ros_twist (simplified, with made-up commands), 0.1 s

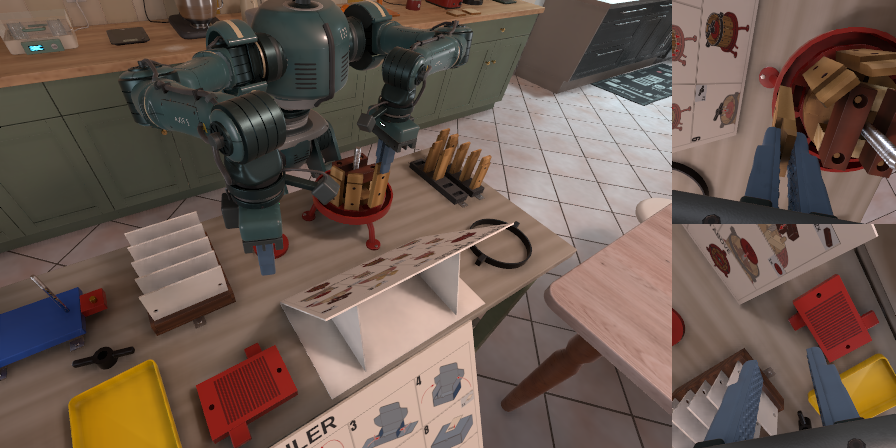R 550 -429 286, 0 0 -100, 89 -45 0, 36. L 448 -81 245, -2 -1 -100, -99 13 2, 8. Base. Camera 845 -563 677, -52 47 -71, 62 78 6

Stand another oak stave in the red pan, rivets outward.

right_twist: {linear: {x: 0.000, y: 0.000, z: 0.000}, angular: {x: 0.00, y: 0.00, z: 0.00}}
right_gripper: {position: 0.036}
left_twist: {linear: {x: -0.069, y: 0.003, z: -0.036}, angular: {x: 0.05, y: -0.08, z: 0.00}}
left_gripper: {position: 0.000}
cmd_vel: {linear: {x: 0.000, y: 0.000}, angular: {z: 0.00}}
